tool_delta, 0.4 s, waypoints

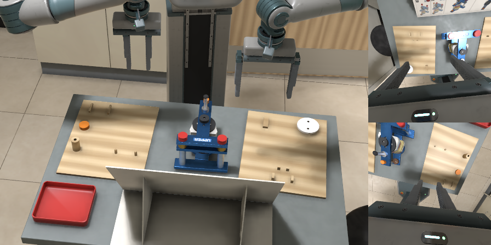R -116 1104 1387, -1 100 0, -100 -1 -1, 44. L 229 1090 1256, 0 100 0, -100 0 4, 128. Base. Camera 1342, 1 69 72, 100 -1 0

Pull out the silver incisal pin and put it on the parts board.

R523362504500500507500 L472420557500499505500 B500500500
